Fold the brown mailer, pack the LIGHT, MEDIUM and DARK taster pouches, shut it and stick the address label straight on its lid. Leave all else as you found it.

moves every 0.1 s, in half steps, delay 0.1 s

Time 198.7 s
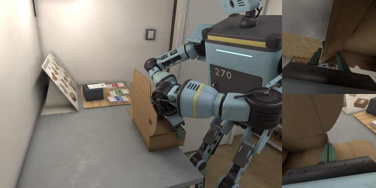C523 R506614460415544472469501595002e525575546 L545616414539591513469500595047e589557367

L502540493
L503514489500500500466
L505506485
L506504483
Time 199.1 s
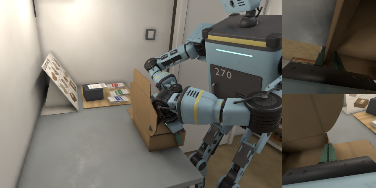C523 R506614460415544472469501595002e525575546 L546622413538591514469498595024e591561368

L505504487
hold
hold
L500508500
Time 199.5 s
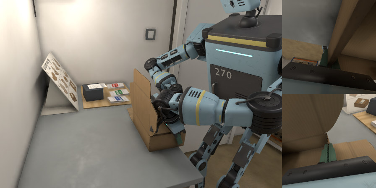C523 R506614460415544472469501595002e525575546 L546622411539591513469500595009e591560367

L500518500
L500530500
L500540500
L500546500
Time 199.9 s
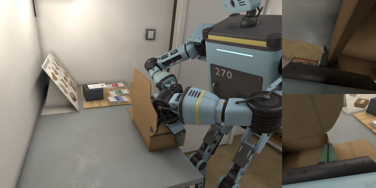C523 R506614460415544472469501595002e525575546 L546622411539591512469500595009e591560367

L500542500
hold
L503522500
L503510500
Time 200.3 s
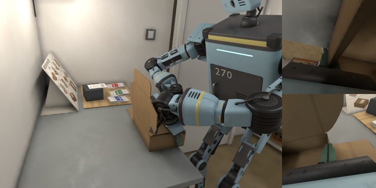C523 R506614460415544472469501595002e525575546 L546624411538592512469500595009e591561368

L503508500
hold
hold
R499504501506500492520
R499494501508500479500
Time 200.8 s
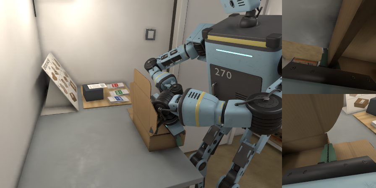C523 R506614460415544472469501595002e525575546 L546624411538592512469500595009e591561367

R496478498510500472500e480468502
R497470500511500468500e476460497
R499470499512500465500
R498472504509498465500
